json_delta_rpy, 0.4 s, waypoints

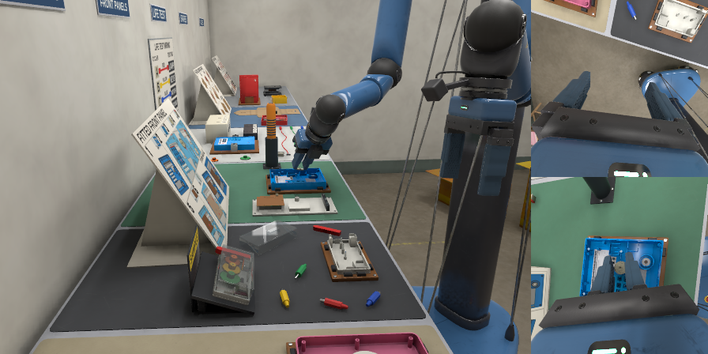R 428 -196 861, 2 -60 -80, -97 17 -16, 22. L 493 404 1006, 11 5 -99, -34 -94 -8, 94. Base. Camera 1050 813 1227, -42 -85 -32, -89 45 -2

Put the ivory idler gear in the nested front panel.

{"right": {"position": {"x": -9.0, "y": -11.4, "z": -17.9}, "rotation": {"roll": -7.2, "pitch": 10.4, "yaw": 11.0}, "grip": 0.20}, "left": {"position": {"x": 0.2, "y": 0.1, "z": -0.2}}}
